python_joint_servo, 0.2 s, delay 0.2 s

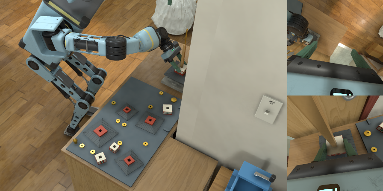R joints 133 9 -112 81 -126 75 100, 693 -65 864, 70 -23 -68, -31 -95 0, 51. L joints 151 22 -84 64 108 -115 48, 567 162 1130, 0 0 -100, 0 100 0, 110. Torso joints 316. Base. Camera 854 -1401 2143, -17 64 -75, 96 29 2
right.servo_j([2.320, 0.161, -1.956, 1.410, -2.192, 1.301, 1.752])
right.gripper.move(0.051)
left.servo_j([2.627, 0.378, -1.464, 1.123, 1.877, -2.008, 0.837])
left.gripper.move(0.110)
torso.move(0.316)
base.move(0.000, 0.000, 0.000)

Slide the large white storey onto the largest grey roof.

right.servo_j([2.318, 0.161, -1.954, 1.407, -2.186, 1.298, 1.746])
right.gripper.move(0.061)
left.servo_j([2.627, 0.377, -1.464, 1.122, 1.877, -2.008, 0.836])
